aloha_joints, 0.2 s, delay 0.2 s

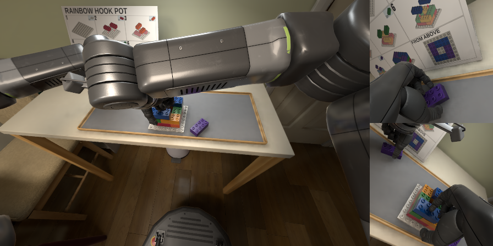R joints 126 -4 -90 100 75 -95 105, 442 129 907, 1 0 -100, 100 -4 1, 23, tips 15 20 124, 15 73 125, 6 43 74, -10 40 66, -21 40 59. L joints 119 51 -103 98 64 -77 76, 620 296 850, 0 0 -100, -90 -43 0, 24, tips 15 -20 124, 15 -74 126, 7 -44 74, -10 -41 66, -22 -39 59. Torso joints 135. Base. Head 6 39. Camera 198 11 1198, 60 8 -80, 11 -99 -2
[2.084, 0.893, -1.793, 1.713, 1.113, -1.347, 1.323, 0.25, 0.015, -0.020, 0.124, 0.015, -0.074, 0.126, 0.007, -0.044, 0.074, -0.010, -0.041, 0.066, -0.022, -0.039, 0.059, 2.196, -0.063, -1.568, 1.743, 1.309, -1.657, 1.826, 0.24, 0.015, 0.020, 0.124, 0.015, 0.073, 0.125, 0.006, 0.043, 0.074, -0.010, 0.040, 0.066, -0.021, 0.040, 0.059, 0.135, 0.000, 0.000, 0.000, 0.109, 0.678]

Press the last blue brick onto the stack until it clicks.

[2.082, 0.891, -1.793, 1.705, 1.115, -1.344, 1.318, 0.25, 0.015, -0.020, 0.124, 0.015, -0.074, 0.126, 0.007, -0.044, 0.074, -0.010, -0.041, 0.067, -0.021, -0.039, 0.059, 2.162, -0.070, -1.599, 1.751, 1.284, -1.640, 1.842, 0.25, 0.015, 0.019, 0.124, 0.015, 0.074, 0.126, 0.006, 0.043, 0.074, -0.010, 0.040, 0.066, -0.021, 0.039, 0.058, 0.134, 0.000, 0.000, 0.000, 0.109, 0.677]
